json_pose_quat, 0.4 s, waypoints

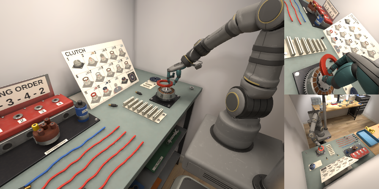R 379 -126 120, 2 2 -100, 92 40 3, 3, tips 17 28 104, 15 49 106, 6 38 52. Base. Camera 121 536 452, 48 -72 -51, -82 -57 3
{"arm": {"position": [0.379, -0.126, 0.120], "rotation": [0.006, 0.550, 0.835, 0.013], "gripper": 0.003, "thumb": [0.017, 0.028, 0.104], "index": [0.015, 0.049, 0.106], "middle": [0.006, 0.038, 0.052]}, "base": [0.000, 0.000, 0.000]}

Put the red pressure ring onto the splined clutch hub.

{"arm": {"position": [0.376, -0.151, 0.088], "rotation": [0.005, 0.586, 0.810, 0.009], "gripper": 0.000, "thumb": [0.017, 0.050, 0.094], "index": [0.017, 0.026, 0.094]}}
